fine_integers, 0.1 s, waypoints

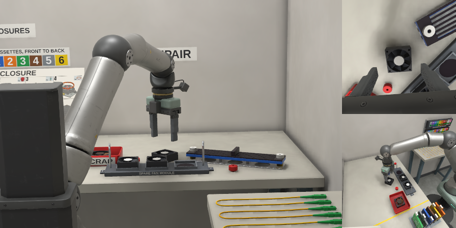R 583 -246 81, 0 0 -100, -73 -68 0, 80. Camera -1164 -250 501, 98 -1 -20, -2 -100 -2
58285,-24628,8124,28794,-12458,-10,7984

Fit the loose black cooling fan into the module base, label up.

58285,-24628,5524,28785,-12479,-15,7984
